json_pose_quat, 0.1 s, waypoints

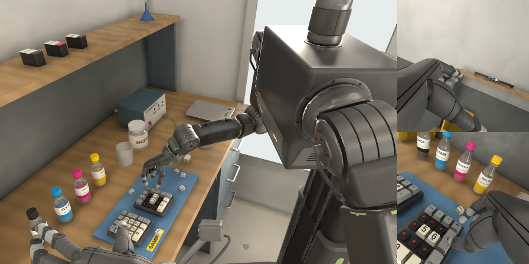R 417 -159 60, 11 31 -94, 95 -30 1, 16, tips 13 20 105, 13 59 106, 5 37 61, -8 34 54, -18 33 49. L 445 284 423, 51 -82 -26, -82 -38 -42, 81, tips 13 10 103, 18 -89 104, 3 -89 105, -11 -90 102, -24 -88 86. Base. Camera 323 513 732, -7 -82 -57, -100 6 3
{"right": {"position": [0.417, -0.159, 0.060], "rotation": [0.093, -0.793, -0.585, -0.139], "gripper": 0.016, "thumb": [0.013, 0.020, 0.105], "index": [0.013, 0.059, 0.106], "middle": [0.005, 0.037, 0.061], "ring": [-0.008, 0.034, 0.054], "little": [-0.018, 0.033, 0.049]}, "left": {"position": [0.445, 0.284, 0.423], "rotation": [0.166, 0.591, -0.532, 0.583], "gripper": 0.081, "thumb": [0.013, 0.010, 0.103], "index": [0.018, -0.089, 0.104], "middle": [0.003, -0.089, 0.105], "ring": [-0.011, -0.090, 0.102], "little": [-0.024, -0.088, 0.086]}, "base": [0.000, 0.000, 0.000]}

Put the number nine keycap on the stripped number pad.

{"right": {"position": [0.444, -0.226, 0.047], "rotation": [-0.035, -0.692, -0.721, 0.029], "gripper": 0.018, "thumb": [0.013, 0.018, 0.105], "index": [0.013, 0.061, 0.106], "ring": [-0.008, 0.034, 0.055]}, "left": {"position": [0.446, 0.283, 0.423]}}
